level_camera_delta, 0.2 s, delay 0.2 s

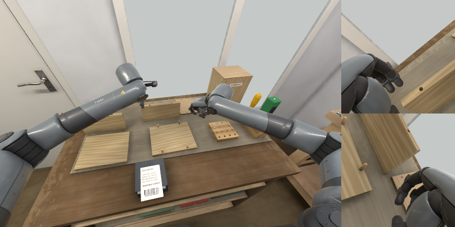R 157 495 520, 13 99 8, -68 2 73, 7, tips 17 29 108, 25 63 109, 6 44 75, -13 40 66. L -147 398 522, 0 100 0, 15 0 -99, 50, tips 17 -14 124, 27 -80 124, 6 -80 124, -16 -81 121. Base. Head -8 43. Camera 576, 0 68 73, 100 0 0

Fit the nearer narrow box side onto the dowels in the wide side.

R518497543503519497501t500500500i500500500m500501499r500500500 L527503510500499500500t500500500i500500500m500500500r500500500 B500500500
